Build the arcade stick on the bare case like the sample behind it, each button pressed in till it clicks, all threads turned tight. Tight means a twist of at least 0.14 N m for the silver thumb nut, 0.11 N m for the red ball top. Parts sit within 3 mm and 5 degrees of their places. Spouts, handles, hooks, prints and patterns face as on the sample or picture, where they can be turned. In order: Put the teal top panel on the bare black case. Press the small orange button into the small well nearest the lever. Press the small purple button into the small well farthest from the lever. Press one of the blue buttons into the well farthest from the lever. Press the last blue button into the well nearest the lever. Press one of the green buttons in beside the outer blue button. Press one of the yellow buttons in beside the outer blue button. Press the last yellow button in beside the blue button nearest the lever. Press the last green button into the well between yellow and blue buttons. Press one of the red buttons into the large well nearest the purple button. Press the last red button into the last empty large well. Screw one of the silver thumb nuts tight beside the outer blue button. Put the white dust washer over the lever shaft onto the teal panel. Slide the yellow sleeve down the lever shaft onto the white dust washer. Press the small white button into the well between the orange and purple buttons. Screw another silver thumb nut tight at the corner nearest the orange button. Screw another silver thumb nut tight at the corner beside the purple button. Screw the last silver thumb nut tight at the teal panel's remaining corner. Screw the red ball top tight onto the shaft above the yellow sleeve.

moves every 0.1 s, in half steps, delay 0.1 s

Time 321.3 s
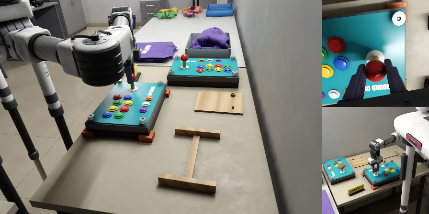C532 R464598460500600501519499598032e465544370

R501500499499610499500e503504503
R501500499499612499500
R501500499499612499500
R501500499500612497500
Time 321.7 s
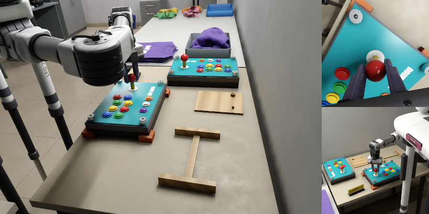C532 R464598460500600500585500552032e466544370

R500500497500612497500
R500500497499610499500
R500500497499610499500e501500504
R499500499500612497500
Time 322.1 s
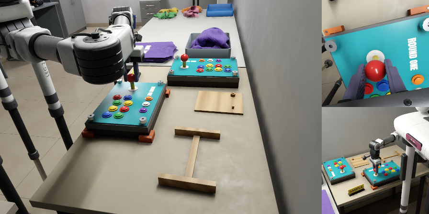C532 R464599460499600500596500472032e466543370

R499500499497612497500
R499500499497610497500
R499500499499610499500e500502500
R499500499499612499500
